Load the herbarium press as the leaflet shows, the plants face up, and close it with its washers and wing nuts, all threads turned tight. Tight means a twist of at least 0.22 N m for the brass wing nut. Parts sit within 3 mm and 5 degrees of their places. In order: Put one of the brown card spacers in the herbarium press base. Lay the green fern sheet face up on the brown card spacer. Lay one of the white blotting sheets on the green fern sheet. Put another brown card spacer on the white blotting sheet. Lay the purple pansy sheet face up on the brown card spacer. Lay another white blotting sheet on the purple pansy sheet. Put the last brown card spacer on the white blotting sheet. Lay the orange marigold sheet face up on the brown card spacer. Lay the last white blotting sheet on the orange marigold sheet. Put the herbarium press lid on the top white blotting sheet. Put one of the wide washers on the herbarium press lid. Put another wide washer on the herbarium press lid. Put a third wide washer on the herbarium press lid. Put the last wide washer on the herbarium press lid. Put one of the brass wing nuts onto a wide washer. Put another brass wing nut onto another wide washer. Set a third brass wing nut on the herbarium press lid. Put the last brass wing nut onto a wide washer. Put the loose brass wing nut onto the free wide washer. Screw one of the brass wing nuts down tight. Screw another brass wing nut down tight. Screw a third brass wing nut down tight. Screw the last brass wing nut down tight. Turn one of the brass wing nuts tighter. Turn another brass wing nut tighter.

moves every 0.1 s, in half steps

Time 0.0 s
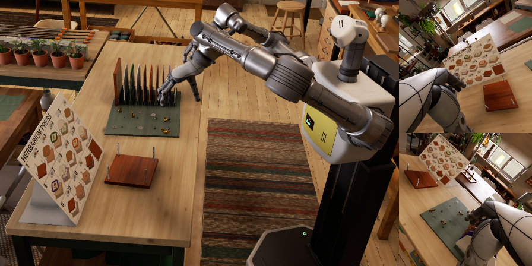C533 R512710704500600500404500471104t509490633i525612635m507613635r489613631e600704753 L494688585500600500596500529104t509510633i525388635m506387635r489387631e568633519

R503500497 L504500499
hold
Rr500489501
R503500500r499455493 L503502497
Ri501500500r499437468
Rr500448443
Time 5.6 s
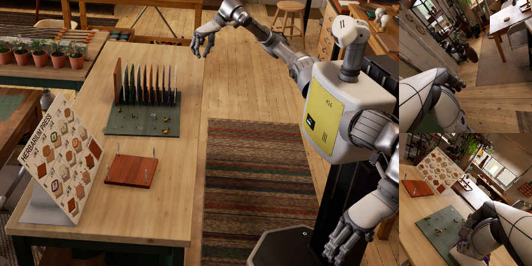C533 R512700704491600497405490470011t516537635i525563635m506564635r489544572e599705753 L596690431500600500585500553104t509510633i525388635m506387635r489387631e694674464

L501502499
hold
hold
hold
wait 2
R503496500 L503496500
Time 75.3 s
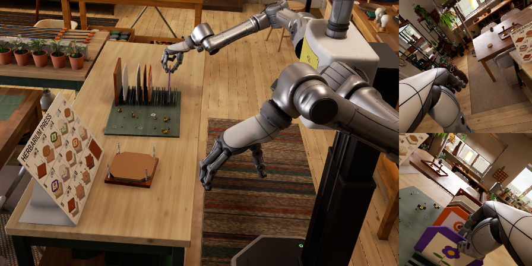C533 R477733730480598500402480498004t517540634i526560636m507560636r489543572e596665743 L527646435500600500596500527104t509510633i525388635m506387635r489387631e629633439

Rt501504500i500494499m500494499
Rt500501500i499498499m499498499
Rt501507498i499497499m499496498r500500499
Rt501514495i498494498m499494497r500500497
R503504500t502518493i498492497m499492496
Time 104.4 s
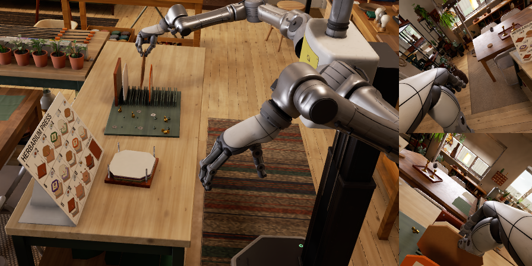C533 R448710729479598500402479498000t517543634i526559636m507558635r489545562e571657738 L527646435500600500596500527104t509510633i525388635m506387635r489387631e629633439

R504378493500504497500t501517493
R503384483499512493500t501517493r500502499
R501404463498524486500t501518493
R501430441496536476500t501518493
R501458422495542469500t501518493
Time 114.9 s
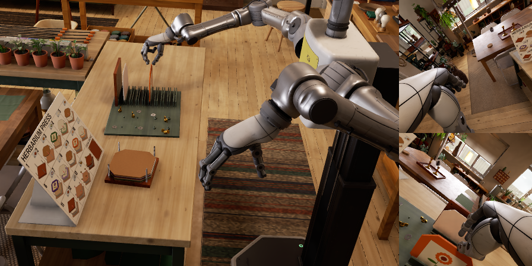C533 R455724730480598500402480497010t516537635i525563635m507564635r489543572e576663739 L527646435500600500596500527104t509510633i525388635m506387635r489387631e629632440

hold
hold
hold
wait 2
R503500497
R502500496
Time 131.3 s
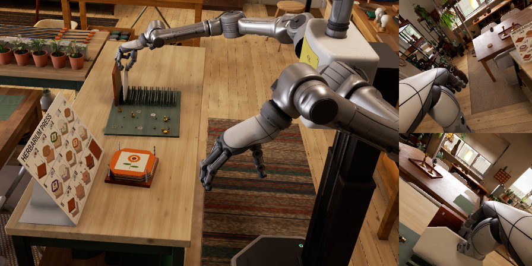C533 R425733729480598499402480497009t516537634i526564635m507561634r489543571e546672721 L527646435500600500596500527104t509510633i525388635m506387635r489387631e629632440

Rt501505500i500495500m500497501
Rt501505500i500495500
R503502500500502500500t501505500i500494500m500495500
Rt500502499i500499499m500499499
R503502500500500500500t501508497i499497498m500497498r500501499
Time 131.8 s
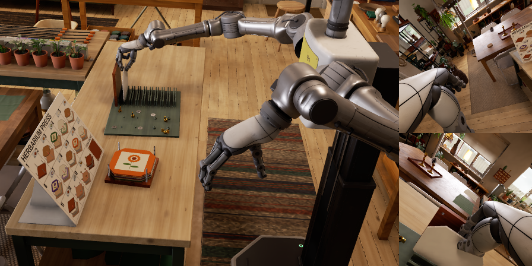C533 R425733729480598499402480498002t517541635i526558636m507559636r489543571e546672721 L527646435500600500596500527104t509510633i525388635m506387635r489387631e630632440

Rt501515494i498495497m499494496r500500497
Rt502517493i498492497m499492496r500500497
Rt501516494r500500497
R503498500t501515494r500500497
R503490500t501515494r500500497
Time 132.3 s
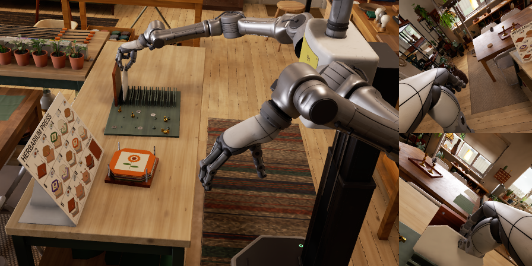C533 R425733729480598500402480498000t517543634i526558635m507559635r489543567e546672721 L527646435500600500596500527104t509510633i525388635m506387635r489387631e630632440

R503472500t501515494r500501497
R503450500t501515494r500501497
R503426500t501515494r500501497
R503408500t501515494e501444516
R503392500t501515494r500501498
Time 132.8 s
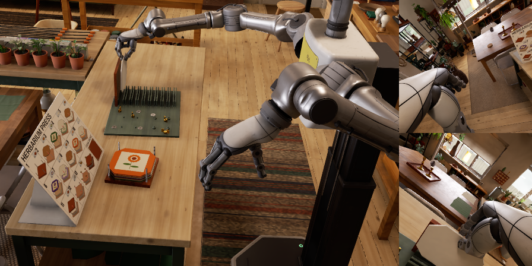C533 R425717729480598500402480498000t517543634i526558635m507558635r489545562e548663725 L527646435500600500596500527104t509510633i525388635m506387635r489387631e630632440

R504384499t501515494
R504380496500500497500t501515495r500502499
R506386486500504492500t501515495
R512404461498514480500t501515495
R518426441498526472500t500516494
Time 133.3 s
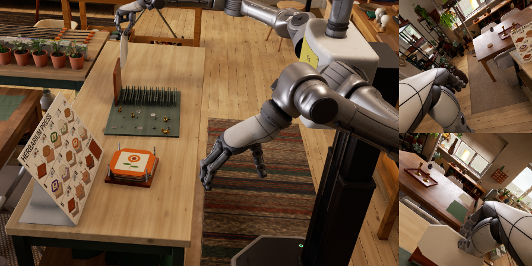C533 R427687725487599500401487503000t517543634i526558635m507558635r489547560e547648726 L527646435500600500596500527104t509510633i525388635m506387635r489387631e630632440

R522452424497536467500t500516494
R522472416494542467500t500516494e453468459
R525488407491544467500t500516494e447470453
R527498400489544469500t500516494
R527508395487544469500t500516494
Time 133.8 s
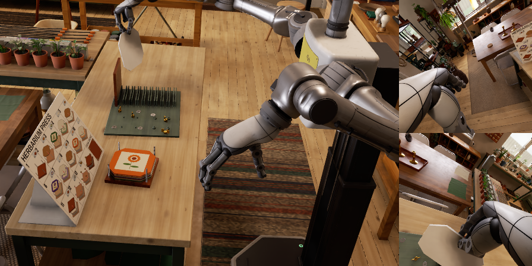C533 R434679701515599493410517539000t517543634i526558635m507558635r489547560e536640716 L527646435500600500596500527104t509510633i525388635m506387635r489387631e630632440

R528520390484544468500t500516494
R528528388481544471500t500516494
R530536383479544473500t500516494
R531542385478544477500t500516494e466520455
R531548388476544478500t500516494e471524461
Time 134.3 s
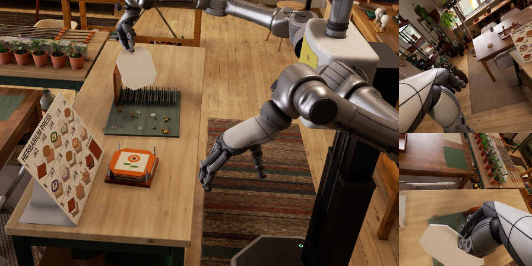C533 R442685669530589466440545566000t517543634i526558635m507558635r489547560e526644704 L527647435500600500596500527104t509510633i525388635m506387635r489387631e630633440

R531556390472544480500t500516494e478532468
R530562389471544481500t500516494
R528568393471544484500t500516494m500494497
R527572397469544488500t500516494
R526576403466544491500t500516494
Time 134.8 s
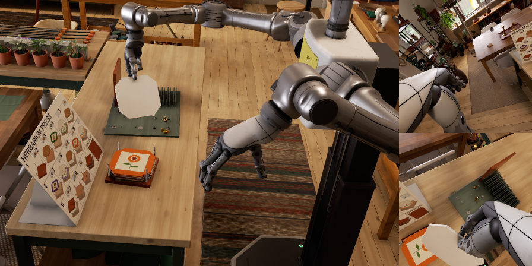C533 R449701638521572434477569568000t517543634i526558635m507558635r489547560e523656699 L527647435500600501596500527104t509510633i525388635m506387635r489387631e630633440

R526578409466544494500t500516494
R525582419468544495500t499516494
R520582426466542496500t499516494
R516580441469532499500t499516494
R511578456474522502500t499516494
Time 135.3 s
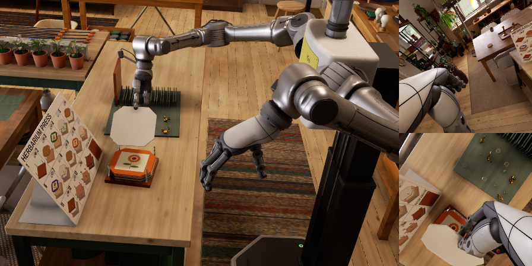C533 R453720616495549413503587549000t517543634i526558635m507558635r489547560e528677700 L527646435500600501596500527104t509510633i525388635m506387635r489387631e630633440

R506576475484512501500t499516494e516550490
R503572489t499516494e506532486
R503556497t499516494
R503540500501502501500t499516494
R504522502t499516494
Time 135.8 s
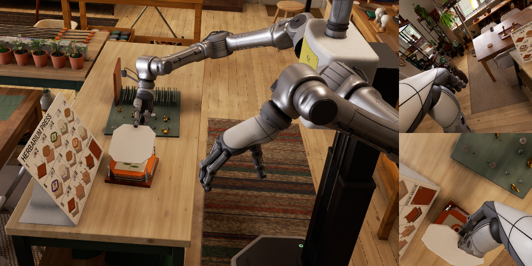C533 R453736612490543411505590543000t517543634i526558635m507558635r489547560e531686697 L527647435500600501596500527104t509510633i525388635m506387635r489387631e630632440

Rt499516494
Rt499516494m499494498
Rt499516494
Rt499516494
Rt499516494
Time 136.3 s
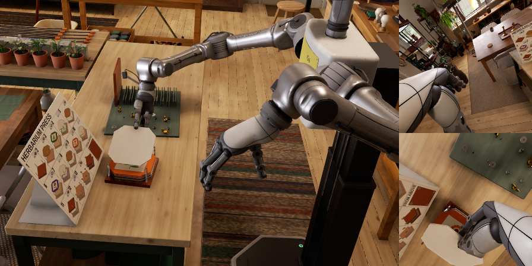C533 R454737612490544411505590543000t517543634i526558635m507558635r489547560e531687697 L527647435500600500596500527104t509510633i525388635m506387635r489387631e630632440

Rt499516494
R503500503t499516494
Rt499516494
Rt499516494
Rt499516494
Rt499516494
R503506503t499516494
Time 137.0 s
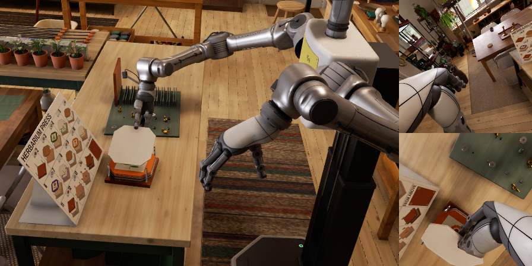C533 R454737612490544411505590543000t517543634i526558635m507558635r489547560e531687697 L527647435500600500596500527104t509510633i525388635m506387635r489387631e630632440

R501518504501498499500t499516494
R501534504504498499500t499516494
R501548504507498499500t499516494
R501554504510496499500t499516494
R503552503511496500500t499516494
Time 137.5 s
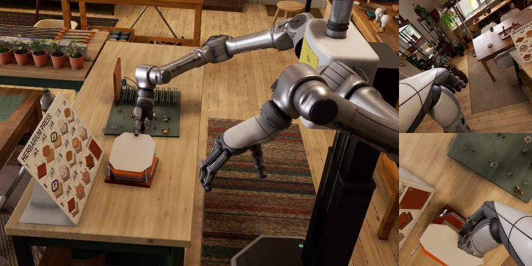C533 R454747613493548413505588548000t517543634i526558635m507558635r489547560e531690694 L527647435500600500596500527104t509510633i525388635m506387635r489387631e630632440

R503548503513500499500t498516494m499494497
R504544502513500499500t498516494
R501534504510500499500t498516494
R503522506t498515494m500493496
R503510506t498515495m500492496
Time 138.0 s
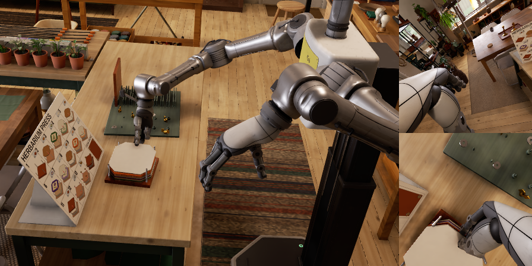C533 R454757613494556417505583556000t517543634i526559635m507559636r489547560e530692690 L527647435500600500596500527104t509510633i525388635m506387635r489387631e630632440

R503504503501500501500t498514495
Rt498514495
Rt498514495
Rt498514495
R503500503t499507498i499496499m499496498
R503500506t500500499i500499500m500499500
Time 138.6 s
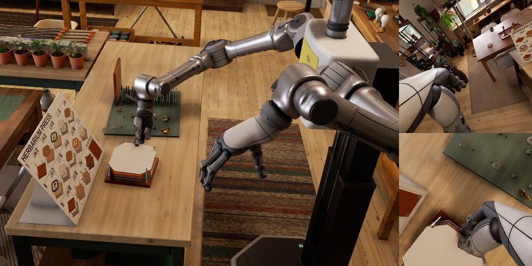C533 R454757614493556418505583556001t517543634i526560636m507560636r489547560e530692690 L527647435500600501596500527104t509510633i525388635m506387635r489387631e630632440

R504500510t500499500i500501500m500501500
R505502514500502500500
R505504517500504500500t500499500i500501499m500501499
R505506517500504500500i500501500m500501500
R504504513500504500500t500499500i500502500m500502500
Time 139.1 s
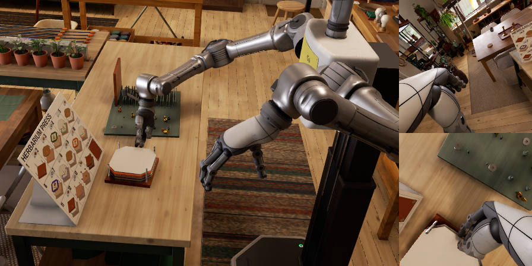C533 R455758617491556418506583556005t517541634i526562635m507561636r489547560e531693692 L527646435500600500596500527104t509510633i525388635m506387635r489387631e630632440

R501502507m500503500r500499503
R500502500t500498500r500498506
R502502493m500501499r500497507
R500502489r500498506
R499500487r500499505
